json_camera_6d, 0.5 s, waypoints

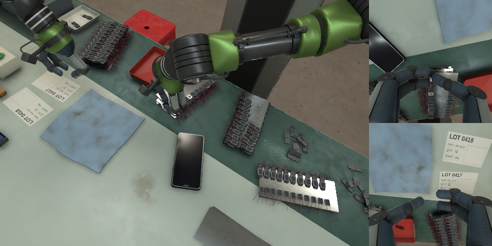R -302 -127 669, -8 54 84, -92 -37 15, 21, tips 0 -20 130, 12 18 130, -12 18 130. L -47 -51 698, -8 54 83, -62 -68 38, 2, tips 0 10 129, 12 -9 131, -12 -7 130. Camera 621, 9 -54 -84
{"right": {"position": [-0.302, -0.127, 0.669], "rotation": [-0.387, 0.757, -0.526, -0.918, -0.367, 0.149], "gripper": 0.021, "thumb": [0.000, -0.020, 0.130], "index": [0.012, 0.018, 0.130], "middle": [-0.012, 0.018, 0.130]}, "left": {"position": [-0.047, -0.051, 0.698], "rotation": [-0.779, 0.486, -0.396, -0.621, -0.684, 0.383], "gripper": 0.002, "thumb": [0.000, 0.010, 0.129], "index": [0.012, -0.009, 0.131], "middle": [-0.012, -0.007, 0.130]}}

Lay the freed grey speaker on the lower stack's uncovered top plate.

{"right": {"position": [-0.306, -0.126, 0.666], "rotation": [-0.404, 0.749, -0.525, -0.911, -0.381, 0.158], "gripper": 0.022, "thumb": [0.000, -0.020, 0.130], "index": [0.012, 0.018, 0.131], "middle": [-0.012, 0.018, 0.130]}, "left": {"position": [0.003, -0.117, 0.752], "rotation": [-0.712, 0.556, -0.428, -0.697, -0.633, 0.337], "gripper": 0.000, "thumb": [0.000, 0.009, 0.128], "index": [0.012, -0.006, 0.130], "middle": [-0.012, -0.008, 0.129]}}
